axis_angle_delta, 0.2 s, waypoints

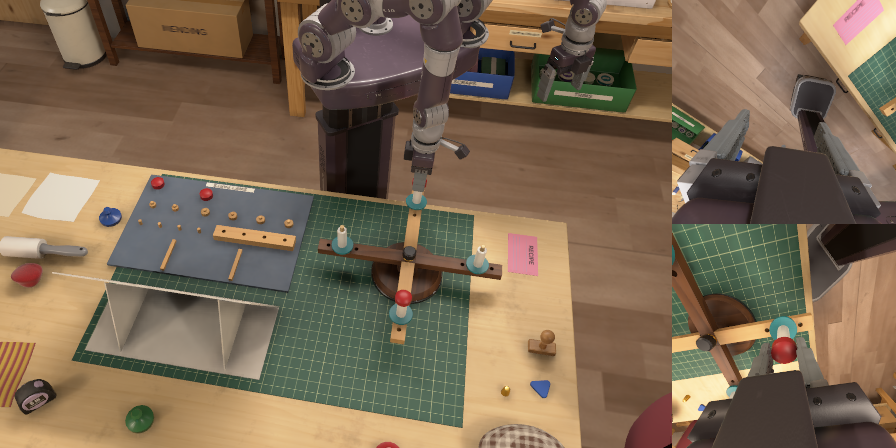R 305 -50 177, -1 -1 -100, -82 58 0, 35. L 285 346 313, 0 0 -100, 0 -100 0, 94. Base. Camera 1168 -665 1311, -57 25 -78, 42 91 -1

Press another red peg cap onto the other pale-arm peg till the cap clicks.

right position: 0.0 0.0 -0.4; rotation: -0.15 -0.99 -0.05 0.2; gripper: 0.0
left position: -0.1 0.0 0.0; rotation: 0.74 -0.68 0.02 0.1
base: 0.1 0.0 0.0
